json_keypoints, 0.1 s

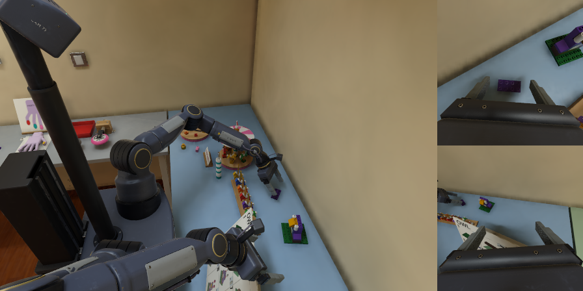R 413 -216 338, 68 18 -71, 25 -97 0, 110. L 657 267 57, 45 -36 -82, -62 -79 0, 88. Base. Camera 236 -565 987, 14 78 -61, 98 -18 -1
{"right": {"points": [330.9, -237.4, 422.9, 396.5, -152.9, 338.1, 429.6, -278.6, 338.1]}, "left": {"points": [602.8, 309.9, 155.1, 624.0, 224.5, 57.3, 690.4, 309.1, 57.0]}, "base": [0.0, 0.0, 0.000]}

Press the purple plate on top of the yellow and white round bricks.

{"right": {"points": [330.9, -237.3, 422.9, 396.5, -152.9, 338.1, 429.6, -278.7, 338.2]}, "left": {"points": [603.1, 308.9, 155.2, 624.3, 223.5, 57.4, 690.7, 308.1, 57.1]}, "base": [0.0, 0.1, 0.000]}
